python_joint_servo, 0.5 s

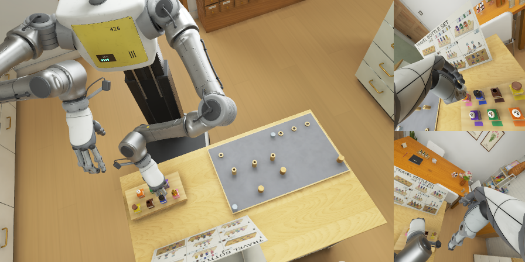R joints 99 42 -65 104 -109 94 -98, 562 10 548, 0 0 -100, 100 0 0, 104, tips 9 -10 133, 25 112 135, 7 113 135, -11 113 131. L joints 67 34 -99 114 35 -95 139, 566 86 180, 0 0 -100, -83 -56 1, 16, tips 15 -32 134, 26 -64 135, 6 -65 135, -11 -47 60. Torso joints 878. Base. Camera 951 365 1253, -51 -9 -86, 5 99 -13
right.servo_j([1.734, 0.728, -1.138, 1.819, -1.903, 1.638, -1.716])
right.gripper.move(0.104)
right.move_thumb(0.009, -0.010, 0.133)
right.move_index(0.025, 0.112, 0.135)
right.move_middle(0.007, 0.113, 0.135)
right.move_ring(-0.011, 0.113, 0.131)
left.servo_j([1.175, 0.602, -1.737, 1.985, 0.609, -1.653, 2.418])
left.gripper.move(0.016)
left.move_thumb(0.015, -0.032, 0.134)
left.move_index(0.026, -0.064, 0.135)
left.move_middle(0.006, -0.065, 0.135)
left.move_ring(-0.011, -0.047, 0.060)
torso.move(0.878)
base.move(0.000, 0.000, 0.000)

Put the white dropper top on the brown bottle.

right.servo_j([1.734, 0.728, -1.138, 1.819, -1.903, 1.638, -1.715])
left.servo_j([1.161, 0.374, -1.690, 1.714, 0.687, -1.692, 2.479])
left.gripper.move(0.001)
left.move_thumb(0.016, -0.048, 0.130)
left.move_index(0.024, -0.054, 0.133)
left.move_middle(0.006, -0.058, 0.132)
